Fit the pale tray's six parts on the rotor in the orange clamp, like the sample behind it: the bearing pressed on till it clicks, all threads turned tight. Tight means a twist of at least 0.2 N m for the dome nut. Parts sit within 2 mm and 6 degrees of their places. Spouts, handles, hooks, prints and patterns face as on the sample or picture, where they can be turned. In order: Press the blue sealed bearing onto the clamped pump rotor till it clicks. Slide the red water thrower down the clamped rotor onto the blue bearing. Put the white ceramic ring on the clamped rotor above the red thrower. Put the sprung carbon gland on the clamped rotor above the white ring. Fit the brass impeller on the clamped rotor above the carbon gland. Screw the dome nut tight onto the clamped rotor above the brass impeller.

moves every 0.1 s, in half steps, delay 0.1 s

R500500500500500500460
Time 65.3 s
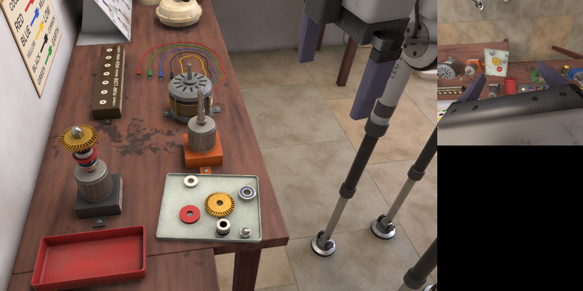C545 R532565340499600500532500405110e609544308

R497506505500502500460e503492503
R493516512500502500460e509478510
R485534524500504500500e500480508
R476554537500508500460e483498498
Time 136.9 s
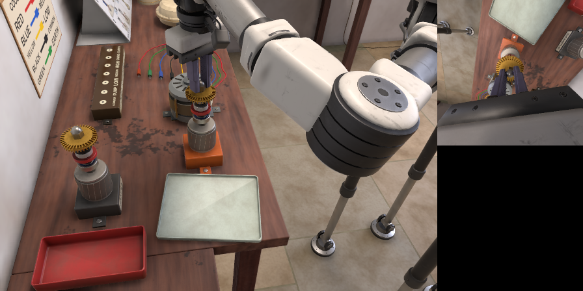C545 R490608399500600500425500434017e537566323

hold
hold
R500502500500492500500
R500500500500456500500
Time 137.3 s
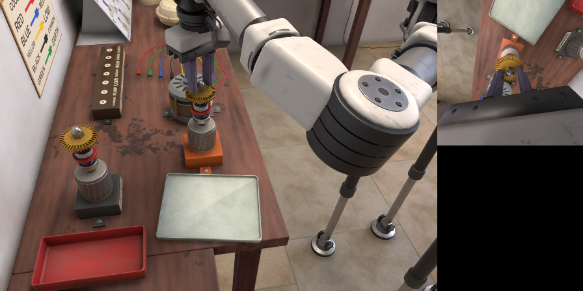C545 R490608399500600500425500433028e537566323

R500500500500416500500
R500500500500394500500
R500500500500390500500
R500500500500390500500
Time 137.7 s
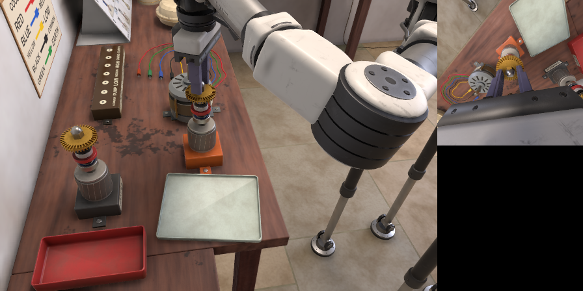C545 R490608399500600500477500403028e538563323

R500500500500390500500
R500500500500388500500
R500498500498388500500
R500500500500390500500
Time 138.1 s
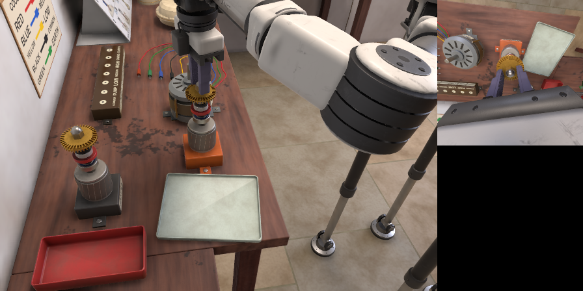C545 R490608399500600500554500416028e539557323

R500500500500390500500
R500500500500390500500
R500500500500390500500
R500500500500390500500
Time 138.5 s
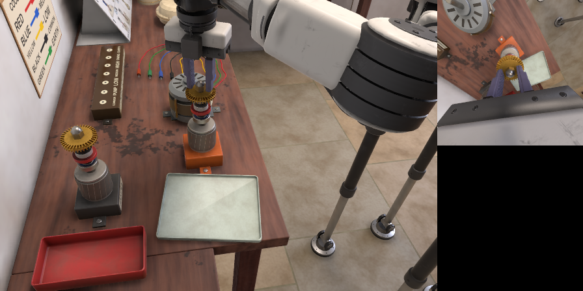C545 R490608399500600500598500481028e541551323

R500500500500390500500
R500500500500390500500e506474507
R500498500500390500500e500498502
R500500500500390500500e500502500
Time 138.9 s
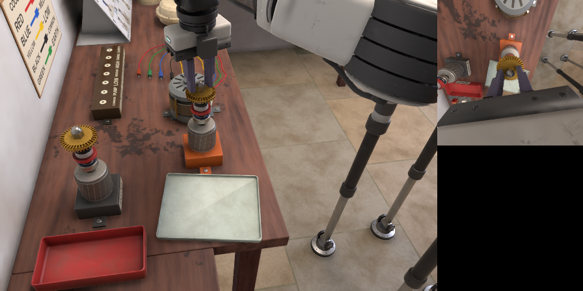C545 R490608399500600500582500557028e543544325

R500500500498390500500e498508499
R502500500498388500500e498502500
R500500500500388500500e500496502
R500500500500390500500e500504498
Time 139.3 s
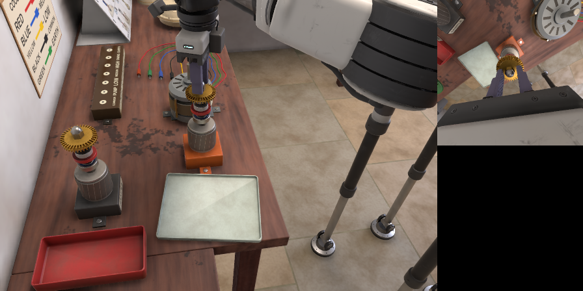C545 R490608399500600500515500599028e542545325

R500500500500390500500
R500500500500390500500e500502500
R500500500498390500500e498504500
R500500500498390499500
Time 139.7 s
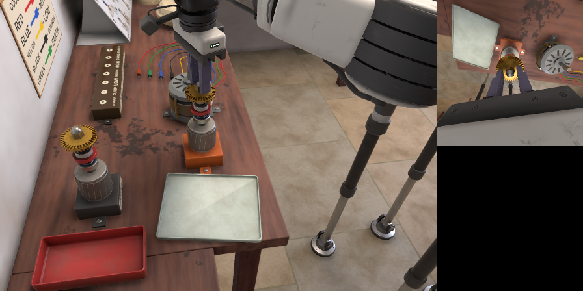C545 R490608399500600500439500580028e543545324

R500500500500396498500e498504500
R500500500500434500500e497518495
hold
R500500500500496500500
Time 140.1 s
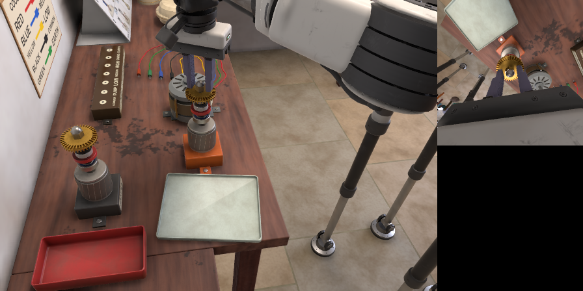C545 R490608399500600500405500532028e542546324

hold
hold
R500500500500500500472
hold
hold
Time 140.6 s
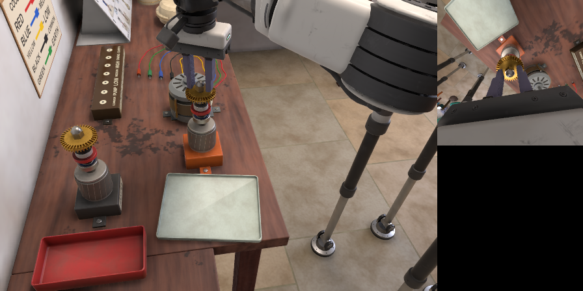C545 R490608399500600500405500531028e542546324

hold
hold
hold
R500500500500508500500
R500500500500546500500
